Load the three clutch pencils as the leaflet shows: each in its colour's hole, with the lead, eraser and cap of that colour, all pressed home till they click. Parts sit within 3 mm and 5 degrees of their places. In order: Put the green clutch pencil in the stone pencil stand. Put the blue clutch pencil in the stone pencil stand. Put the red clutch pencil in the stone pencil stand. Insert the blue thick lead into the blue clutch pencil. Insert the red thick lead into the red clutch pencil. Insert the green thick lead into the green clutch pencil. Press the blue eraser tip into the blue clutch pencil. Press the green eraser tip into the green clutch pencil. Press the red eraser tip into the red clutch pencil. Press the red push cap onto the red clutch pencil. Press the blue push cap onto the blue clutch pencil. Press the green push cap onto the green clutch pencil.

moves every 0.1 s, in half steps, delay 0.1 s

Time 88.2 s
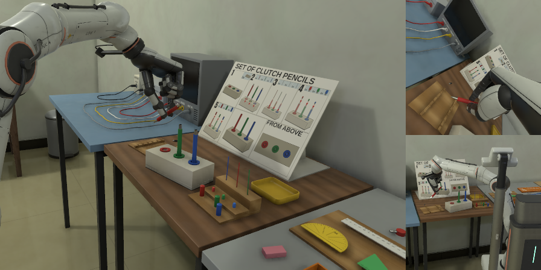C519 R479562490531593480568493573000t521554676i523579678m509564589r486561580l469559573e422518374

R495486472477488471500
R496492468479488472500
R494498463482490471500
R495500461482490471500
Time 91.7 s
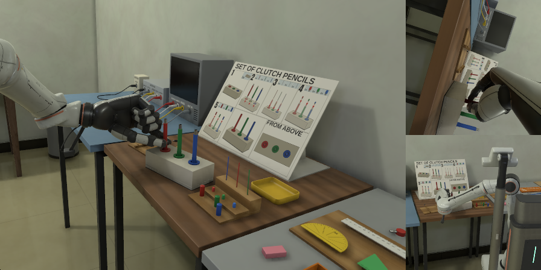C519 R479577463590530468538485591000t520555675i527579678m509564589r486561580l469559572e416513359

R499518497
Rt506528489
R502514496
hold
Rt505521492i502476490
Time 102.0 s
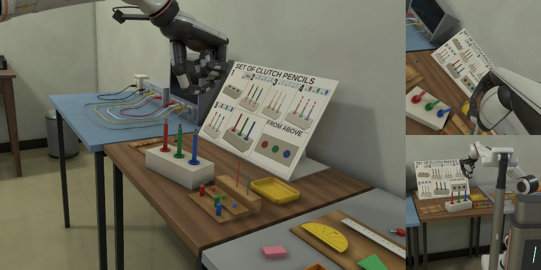C519 R503539443524597493572487568000t525556654i526575656m510563594r486559584l469558576e415511337

R497510501
R498506499501500503500
hold
hold
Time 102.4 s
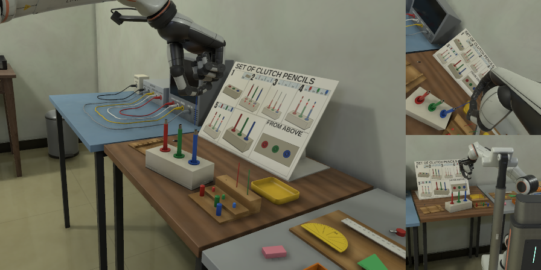C519 R502540443523597494572487568000t525556654i526575656m510563594r486559584l469558576e415511337

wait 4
R500498496
R500496496
hold
hold
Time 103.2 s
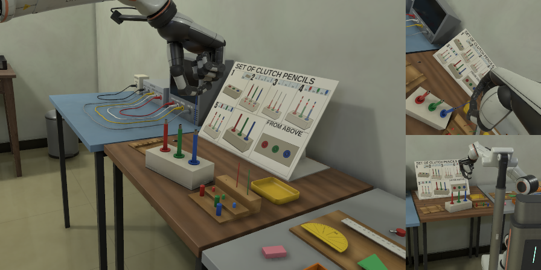C519 R502540443523597494572487568000t525556654i526575656m510563594r486559584l469558576e415511337

R501498498
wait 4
R499502497
R499506497
R499508497
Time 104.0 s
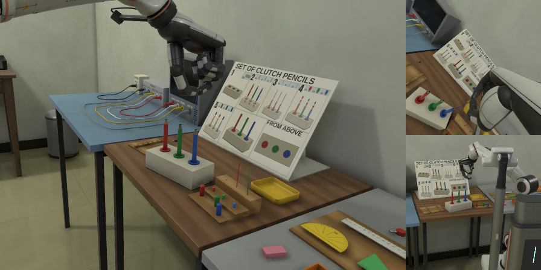C519 R502540443523597494572487568000t525556654i526575656m510563594r486559584l469558576e415511337

R499506497
R501504498
R503504499
R503504497
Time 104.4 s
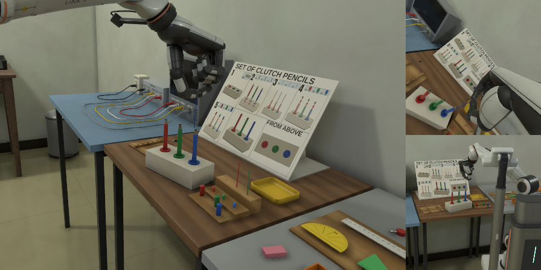C519 R502542443523597494572487568000t525556654i526575656m510563594r486559584l469558576e414511336

R503502497
R503502497
R503504497
R503502499
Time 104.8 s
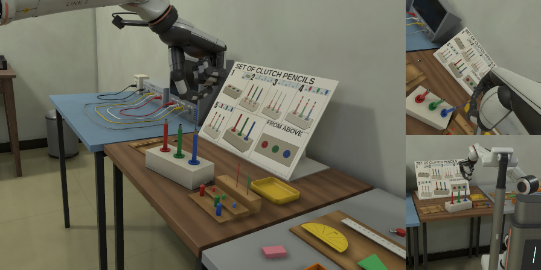C519 R503543443523597494572487568000t525556654i526575656m510563594r486559584l469558576e414511336

R503502499
R503504499
R501506498
hold
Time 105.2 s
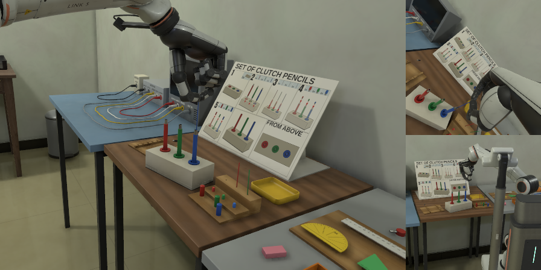C519 R503544443523597494572487568000t525556654i526575656m510563594r486559584l469558576e414511337

R499500497
hold
hold
R501504498t499503499l501500499
R501512498
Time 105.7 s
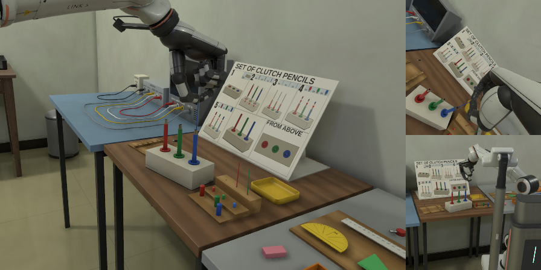C519 R503544443523597494572487568000t525556654i526575656m510563594r486559584l469558576e414511336

R499520497
R497524497
R497532497
R499538497
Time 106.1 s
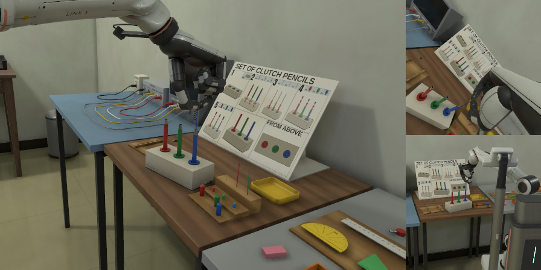C519 R503549443523597494572487568000t523556654i526575656m510563594r486559583l469558576e414511335

R502538496
R502532496
R500526496
R499520497
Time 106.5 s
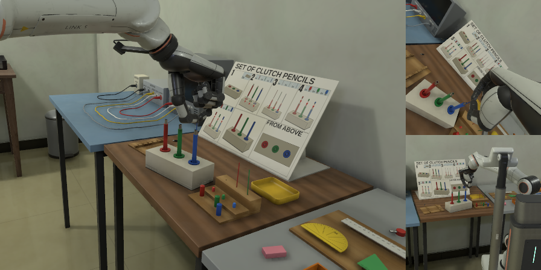C519 R503557443523597494572487568000t523556654i526575656m510563594r486559583l469558576e413511334

R501510498
hold
hold
hold
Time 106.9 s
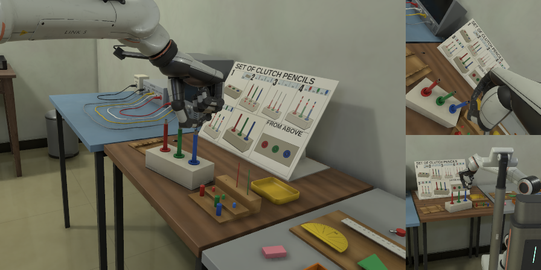C519 R503559443523597494572487568000t523556654i526575656m510563594r486559583l469558576e412511334

Rt500501500i500499500
Rt500501500i500499500l500500501
Rt500499500i500501500l500500501
Rt500498499i500502499l501500500
Rt500497499i500503499l501500499
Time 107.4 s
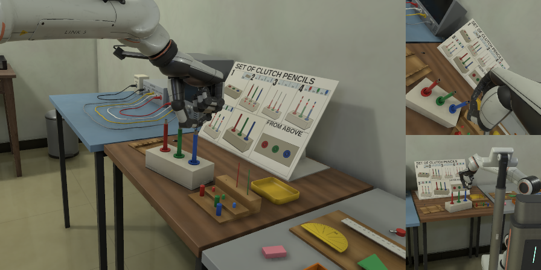C519 R503559443523597494572487568000t523555654i526576657m510563594r485559584l469558576e412511334

Rt500497500
Rt501494501i499508501m500500503r500499503l500499502
Rm499499508r500498507
Ri499505500l500499502
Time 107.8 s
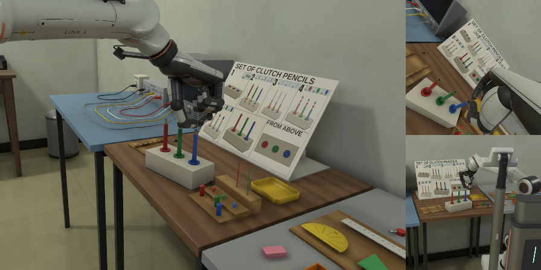C519 R503559443523597494572487568002t524550654i526583657m509562596r486558585l469557577e412511334

Rm500500506r500499506l501500502
Rr500500503l501500502
Rm500500503r500500503l501500502
R502488496l500500502
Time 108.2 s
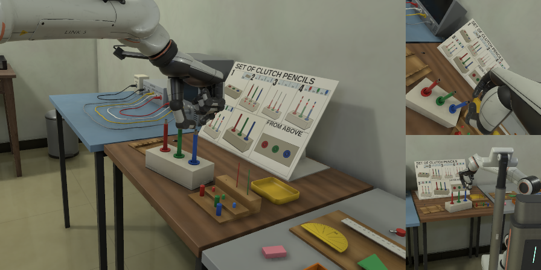C519 R503559443523597494572487568005t524548654i525586657m509562603r486557592l469557580e412511334

R506470492l500500502
R523474477l500500502
R544502458l501500502
R562530441m500501501
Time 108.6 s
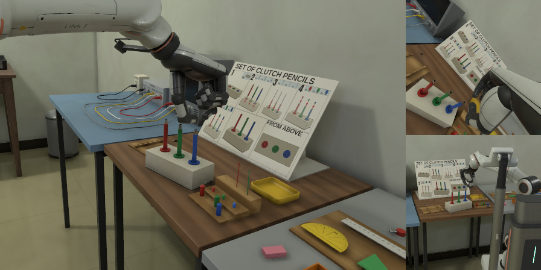C519 R505555440523597494572487568005t524548654i525586657m509561605r486557594l469557582e412511334

R567538433501500498500l501499501
R567536433l500499501
R563534438
R551532450
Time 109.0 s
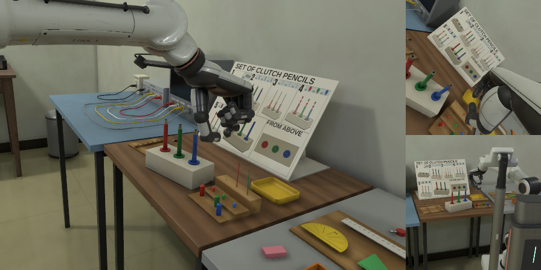C519 R521563426523597494572487568005t524548654i525586657m509562605r486557594l469556584e409512334

R534528466
R516524483
R506522492
R502514496
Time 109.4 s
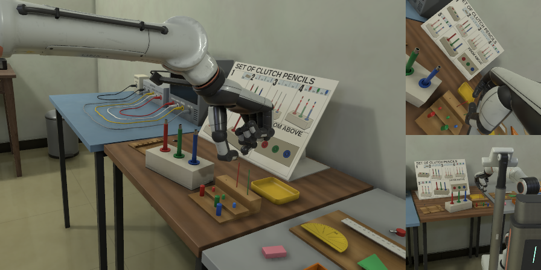C519 R527570419523597494572487568005t524548654i525586657m509562605r486557594l469556584e409511335

R499506497
hold
hold
R500498500500498500500
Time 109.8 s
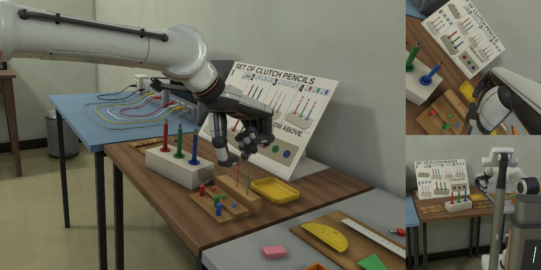C519 R528571419524597494572487568005t524548654i525586657m509562605r486557594l469556584e409511335

hold
hold
hold
R500510504
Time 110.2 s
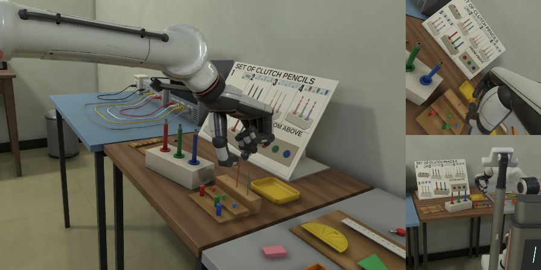C519 R528571419524597494571487569005t524548654i525586657m509562605r486557594l469556584e409511335

R502520510
R501524507
R499518502
R498510499
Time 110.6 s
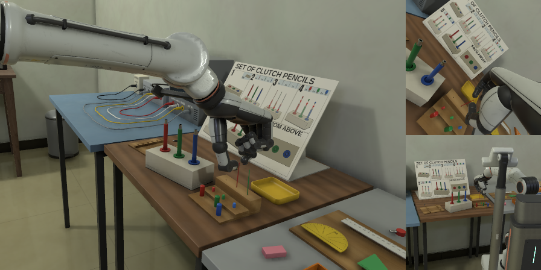C519 R528575421524597494571487569005t524548654i525586657m509562605r486557594l469556584e410511336

hold
hold
R501498498
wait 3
R501496498
R501494498
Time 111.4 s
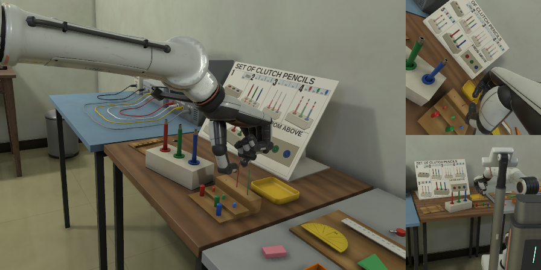C519 R528576421524597494571487569005t524548654i525586657m509562605r486557594l469556584e410511336

R501498498
R499502497
R499504497
hold
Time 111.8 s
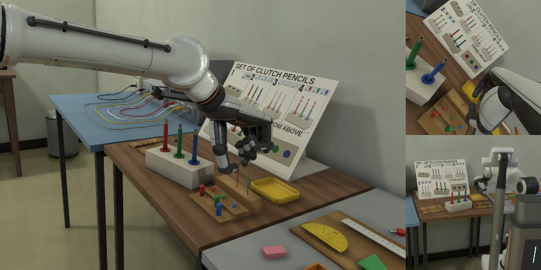C519 R528576421524597494571487569005t524548654i525586657m509562605r486557594l469556584e410511336

hold
R500498500
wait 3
R498496499
R498494499
hold
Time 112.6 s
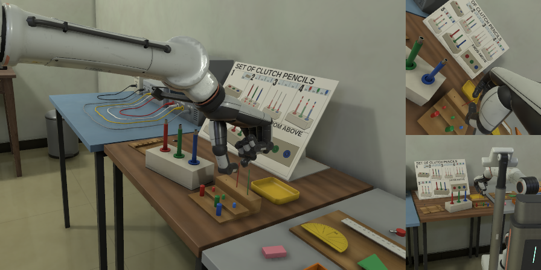C519 R528576421524597494571487569005t524548654i525586657m509562605r486557594l469556584e410511336

R501502498
hold
hold
hold
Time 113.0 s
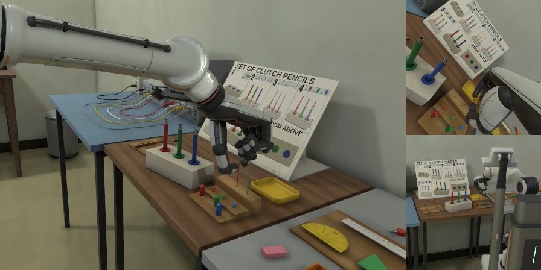C519 R528576421524597494571487569005t524548654i525586657m509562605r486557594l469556584e411511336

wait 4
Rt500505500i500495500
hold
Rt500504500i501495500
Rt500503500i501495500
Rt500503500i501495500
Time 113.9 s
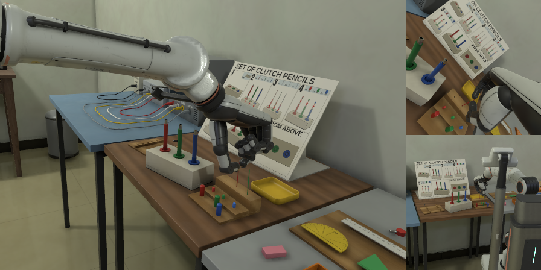C519 R528576421524597494571487569000t524553655i526581657m509562605r486557594l469556584e410511336

Rt500503500i500495500
Rt500504500i500496500
Rt500504500
Rt500500499i500498498m500500499r500500499l501500500
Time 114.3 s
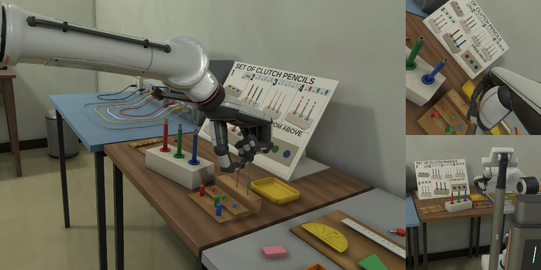C519 R528576421524597494571487569000t524556655i526576657m509562605r486557594l469556584e410511336

Rt501501498i501497497m500500496r500500496l501500497
Rm500499495
Rt501503499i501497499m500500495r500500496l501501496
Rm500500495r500500496l501501497
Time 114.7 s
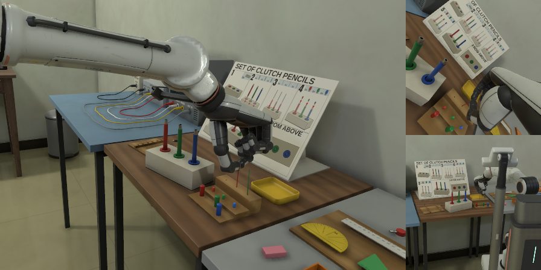C519 R528576421524597494571487569000t525556654i527575656m509562602r486557591l470556582e410511336

Rm500500496r500500496l500501497
Ri500497499m500500496r500501497l500501497
R498494499
R498482499m500501498r500502498
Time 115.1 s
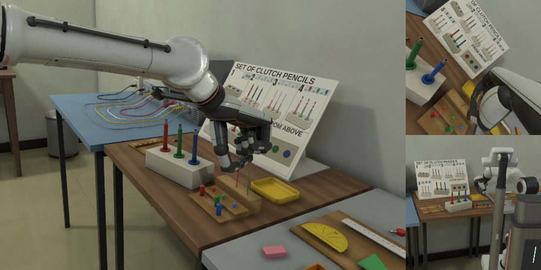C519 R528576421524597494571487569000t525556654i527575657m509562595r486557586l469558577e410511336

R500462500
R501444498
R494430504
R485418511
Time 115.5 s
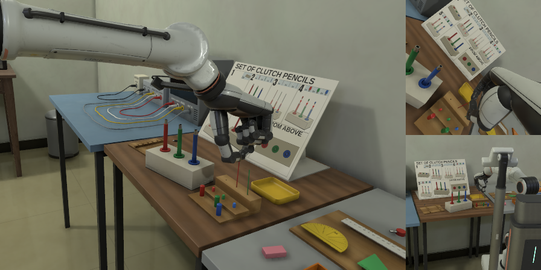C519 R528569421524597494571487569000t525556654i527575657m509563594r486558585l469558576e410511336

R476414520
R469414528
R459418537
R450424542
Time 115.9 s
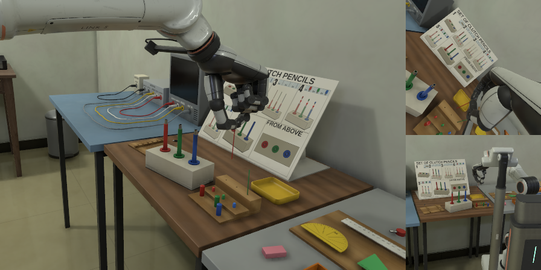C519 R523551425524597494571486569000t525556654i527575657m509563594r486559585l469558576e411511336

R442438550
R436458555
R431476562
R428490563499500502500
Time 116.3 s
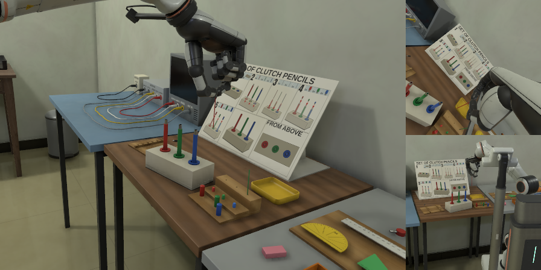C519 R511537436524597494572486568000t525556654i527575657m509563594r486559585l469558576e414511337

R425496566
R425498566
R429500561
R436500555
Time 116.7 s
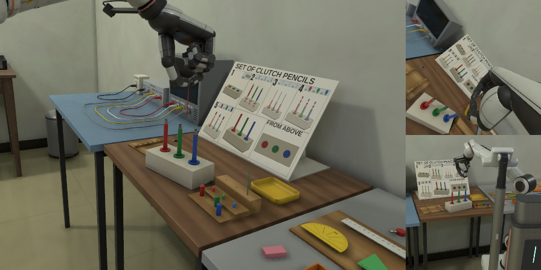C519 R493536453524597493572487568000t525556654i527575657m509563594r486559585l469558576e417511342

R450504542
R468510524
R485514511502500501500
R494516504
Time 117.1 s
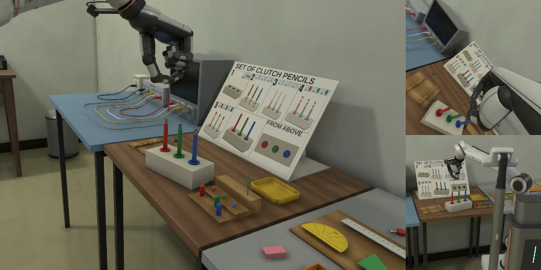C519 R483538461524597493572487568000t525556654i527575657m509563594r486559585l469558576e418511345

R498512499
R501506498
R501500498
hold
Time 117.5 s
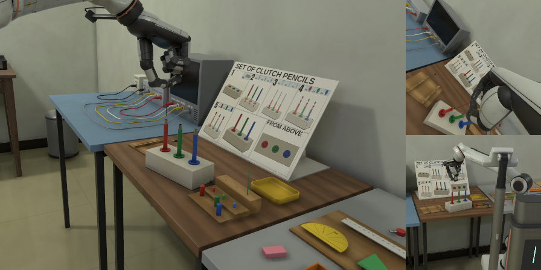C519 R483540461524597494572487568000t525556654i527575657m509563594r486559585l469558576e418511344

hold
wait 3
R496498500
R492496503
R494496504
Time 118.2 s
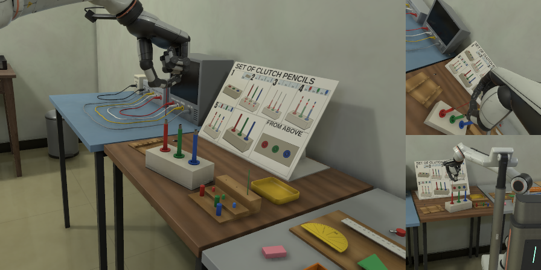C519 R482540462524597494572487568000t525556654i527575657m509563594r486559585l469558576e418511345

hold
hold
hold
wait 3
R499502497
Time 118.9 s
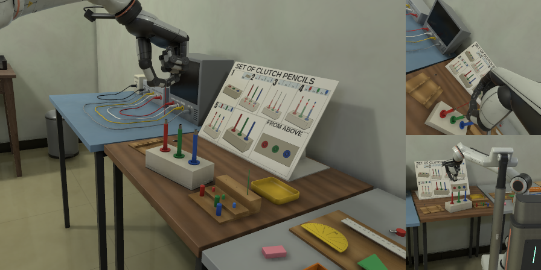C519 R482540462524597494572487568000t525556654i527575657m509563594r486559585l469558576e418511345

R499506497
R501508498
R501506498
R502504496
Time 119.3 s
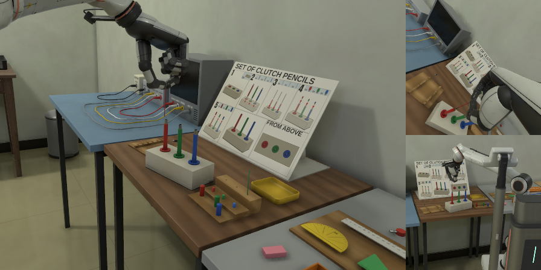C519 R482541462524597494572487568000t525556654i527575657m509563594r486559585l469558576e418511345

R503504497
hold
R503502499
R503502497
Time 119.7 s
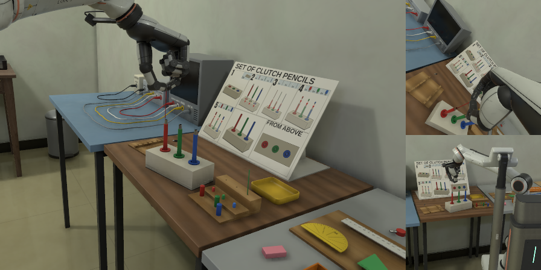C519 R482542462524597494572487568000t525556654i527575657m509563594r486559585l469558576e418511344

R503504497
R503502497
R503502499
R501504498
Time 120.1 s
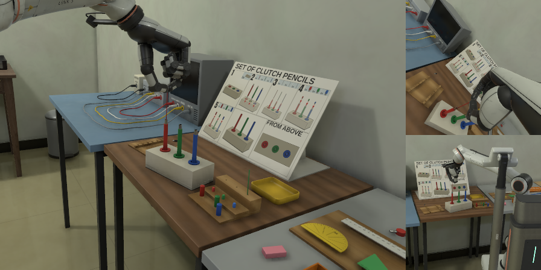C519 R483543462524597494572487568000t525556654i527575657m509563594r486559585l469558576e418511344

R501506498
R501504498
hold
hold
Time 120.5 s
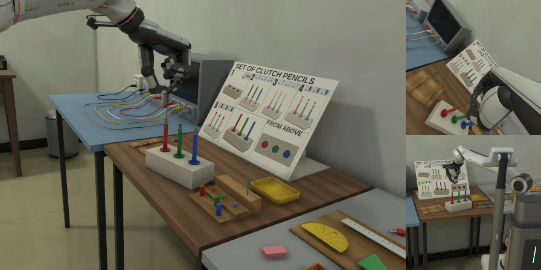C519 R483544462524597494572487568000t525556654i527575657m509563594r486559585l469558576e418511344

hold
R498504499
R498512499
R499518497
R499524497
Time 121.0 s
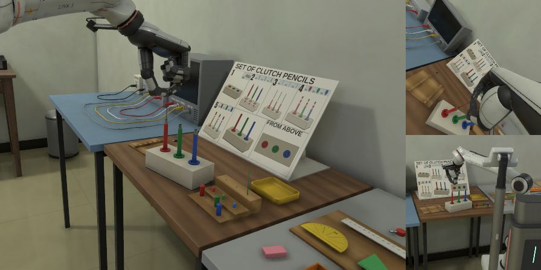C519 R483546462524597494572487568000t525556654i527575657m509563594r486559585l469558576e418511343

R499532497
R500538496
R500536496
R500532496
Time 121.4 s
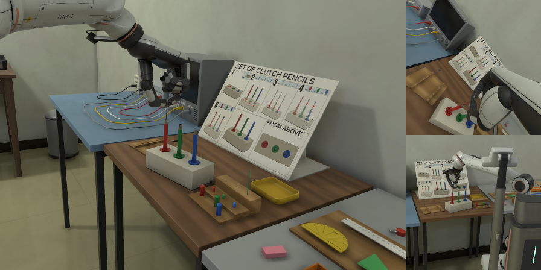C519 R483554462524597494572487568000t525556654i527575657m509563594r486559585l469558576e417511342

R502526496
R501520498
hold
R499502497
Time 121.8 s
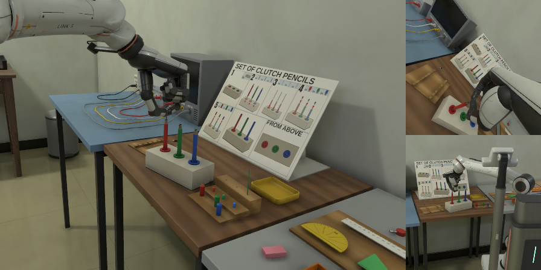C519 R483559462524597494572487568000t525556654i527575657m509563594r486559585l469558576e417511341

hold
hold
Rt500502499i500498499r500501499
Rt500501500i500499500r500500499
Rt500499500i500501500r500499500
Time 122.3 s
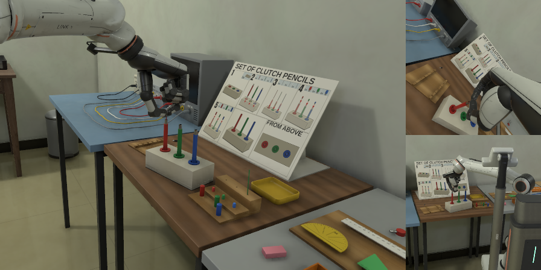C519 R483559462524597494572487568000t525556654i526575657m509563594r486559584l470558576e417511341

Rt500499500i500501500
Rt500498500i500502500
Rt500497500i500503500r500501500
Rt500494500i499507500m500500502r500500502l500500501
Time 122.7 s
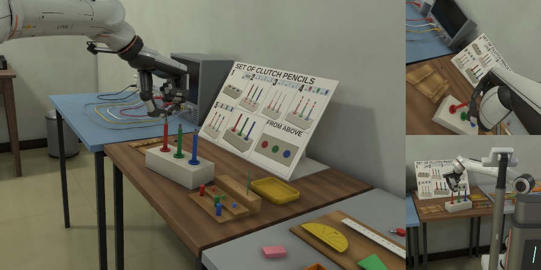C519 R483559462524597494572487568000t524554655i526577657m509563594r486558585l470558576e417511341

Rt500494500i499508500m500500503r500499503l500499502
Rt500497500m499502505r500498504l500500504
Rt500499500m499502505r500498504l500500504
Rm500500503r500500503l500500502
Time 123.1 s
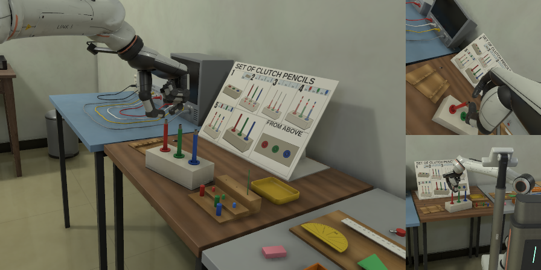C519 R483559462524597494572487568006t524548655i526586657m509564599r486556589l469557580e417511341

Ri500500499m500500503r500500503l500500502
R501496498l500500502
R505478493m500500503r499500502
R512464486r499501502l501499501
